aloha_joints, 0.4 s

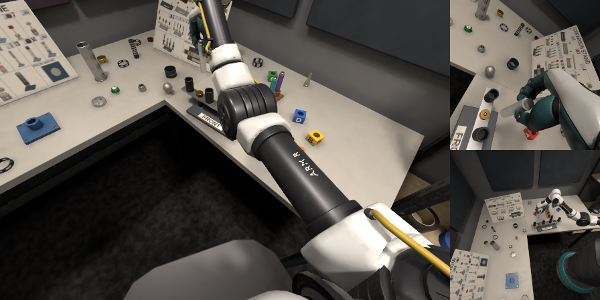R joints 82 -4 51 8 -91 -12, 733 -157 242, 0 0 -100, 95 31 0, 14, tips 15 31 124, 24 60 125, 6 60 125, -10 43 56, -22 42 51. Torso joints 255. Base. Head -18 48. Camera 120 -27 542, 55 -21 -81, -31 -95 3
[1.433, -0.073, 0.892, 0.132, -1.581, -0.206, 0.15, 0.015, 0.031, 0.124, 0.024, 0.060, 0.125, 0.006, 0.060, 0.125, -0.010, 0.043, 0.056, -0.022, 0.042, 0.051, 0.255, 0.000, 0.000, 0.000, -0.315, 0.839]

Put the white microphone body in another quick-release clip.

[1.420, -0.077, 0.940, 0.127, -1.608, -0.202, 0.00, 0.016, 0.048, 0.119, 0.022, 0.051, 0.122, 0.006, 0.051, 0.121, -0.011, 0.044, 0.056, -0.021, 0.042, 0.051, 0.255, 0.021, -0.006, 0.082, -0.314, 0.839]
